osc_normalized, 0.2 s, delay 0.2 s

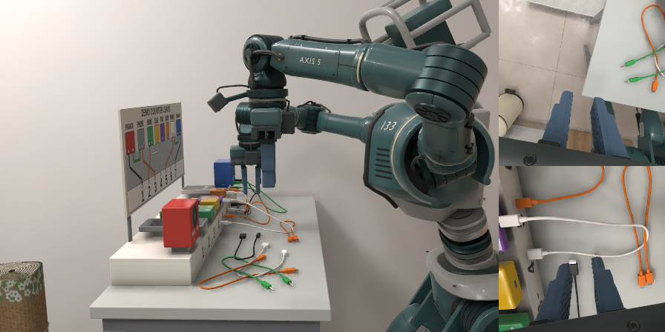R 445 -204 123, 1 -6 -100, -99 -13 0, 23. L 364 329 242, 0 0 -100, 0 -100 0, 22. Base. Camera 311 1211 392, 10 -99 -14, -100 -9 -3

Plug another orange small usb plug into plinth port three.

[-0.023, 0.024, -0.054, 0.012, -0.004, -0.141, 0.58, 0.000, 0.000, 0.000, 0.000, 0.000, 0.000, 0.61, 0.000, 0.000, 0.000]
